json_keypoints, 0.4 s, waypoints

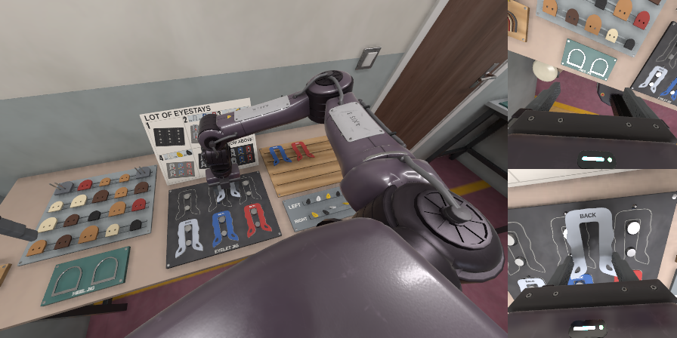R 459 -124 59, 0 0 -100, -28 -96 0, 67. L 446 362 273, 0 0 -100, 0 -100 0, 110. Base. Head -31 53. Camera 120 -38 633, 51 -32 -80, -52 -85 0
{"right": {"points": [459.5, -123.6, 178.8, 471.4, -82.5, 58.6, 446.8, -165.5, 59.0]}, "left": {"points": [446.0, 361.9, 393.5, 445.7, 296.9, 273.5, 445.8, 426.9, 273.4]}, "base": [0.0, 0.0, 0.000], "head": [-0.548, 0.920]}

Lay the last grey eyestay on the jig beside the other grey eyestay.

{"right": {"points": [487.7, -5.7, 175.7, 498.4, 30.5, 55.7, 477.0, -41.8, 55.7]}, "left": {"points": [445.8, 362.7, 393.1, 445.7, 297.6, 273.2, 445.7, 427.6, 273.0]}, "base": [0.0, -0.2, 0.000]}
